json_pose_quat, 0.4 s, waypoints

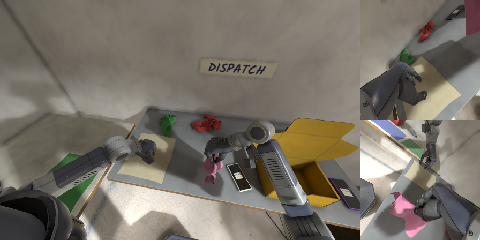R 434 -71 176, 0 1 -100, 12 99 1, 0, tips 15 34 125, 20 48 125, 4 50 125, -12 47 122, -28 49 109. L 432 215 123, 0 0 -100, -97 26 0, 16, tips 15 -26 124, 15 -69 125, 7 -44 74, -10 -40 66, -21 -39 59. Base. Head 10 42. Camera 116 15 684, 73 13 -67, 17 -98 0
{"right": {"position": [0.434, -0.071, 0.176], "rotation": [0.002, 0.062, 0.998, 0.003], "gripper": 0.000, "thumb": [0.015, 0.034, 0.125], "index": [0.020, 0.048, 0.125], "middle": [0.004, 0.050, 0.125], "ring": [-0.012, 0.047, 0.122], "little": [-0.028, 0.049, 0.109]}, "left": {"position": [0.432, 0.215, 0.123], "rotation": [0.003, 0.610, -0.793, -0.001], "gripper": 0.016, "thumb": [0.015, -0.026, 0.124], "index": [0.015, -0.069, 0.125], "middle": [0.007, -0.044, 0.074], "ring": [-0.010, -0.040, 0.066], "little": [-0.021, -0.039, 0.059]}, "base": [0.000, 0.000, 0.000], "head": [0.175, 0.735]}

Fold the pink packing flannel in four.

{"right": {"position": [0.409, -0.107, 0.177], "rotation": [-0.002, 0.152, 0.988, 0.002], "thumb": [0.016, 0.048, 0.121], "index": [0.020, 0.043, 0.123], "middle": [0.004, 0.048, 0.124], "ring": [-0.012, 0.048, 0.122]}, "left": {"position": [0.431, 0.216, 0.123], "thumb": [0.015, -0.025, 0.125], "middle": [0.006, -0.045, 0.073], "little": [-0.020, -0.039, 0.059]}, "base": [0.001, 0.000, 0.000]}
